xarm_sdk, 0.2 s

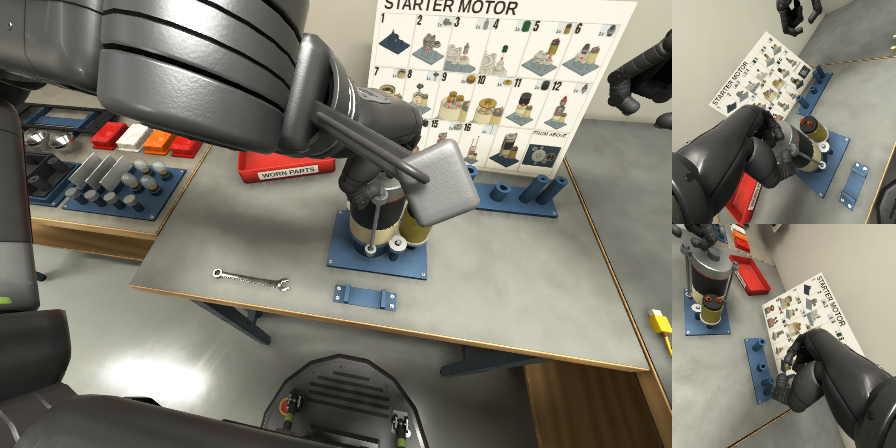R 461 -280 1062, 0 0 -100, 66 75 0, 8, tips 17 30 106, 18 64 108, 6 43 74, -10 41 66, -21 39 60. L 347 4 1032, 10 -6 -99, -83 55 -12, 7, tips 18 -31 106, 18 -63 107, 6 -43 74, -10 -40 66, -21 -39 59. Base. Camera 140 12 1265, 53 12 -84, 17 -98 -3
right.set_servo_cartesian([461.0, -280.3, 1062.0, -180.0, 0.0, 138.9])
right.set_gripper_position(74)
right.move_thumb(17.4, 30.1, 106.0)
right.move_index(17.7, 63.6, 107.6)
right.move_middle(6.3, 43.4, 73.8)
right.move_ring(-9.9, 40.6, 65.8)
right.move_little(-21.1, 38.9, 59.9)
left.set_servo_cartesian([346.8, 3.8, 1031.5, -173.1, 0.2, -123.3])
left.set_gripper_position(66)
left.move_thumb(17.6, -30.7, 106.4)
left.move_index(17.8, -62.9, 107.5)
left.move_middle(6.0, -43.5, 74.5)
left.move_ring(-9.6, -39.8, 66.1)
left.move_little(-20.9, -39.5, 59.4)
base.move(0.0, 0.0, 0.0)

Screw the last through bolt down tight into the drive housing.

right.set_servo_cartesian([460.8, -280.6, 1062.0, -180.0, 0.0, 138.9])
right.set_gripper_position(76)
right.move_index(17.6, 63.4, 107.5)
right.move_middle(6.3, 43.5, 74.0)
right.move_ring(-10.0, 40.7, 66.0)
right.move_little(-21.6, 38.6, 59.0)
left.set_servo_cartesian([346.5, 4.6, 1024.6, -173.2, 0.3, -122.3])
left.set_gripper_position(68)
left.move_thumb(17.7, -30.9, 106.4)
left.move_index(18.1, -62.1, 106.9)
left.move_middle(5.9, -42.9, 74.1)
left.move_ring(-9.6, -39.7, 66.1)
left.move_little(-20.7, -39.5, 59.4)
base.move(0.1, 0.0, 0.0)
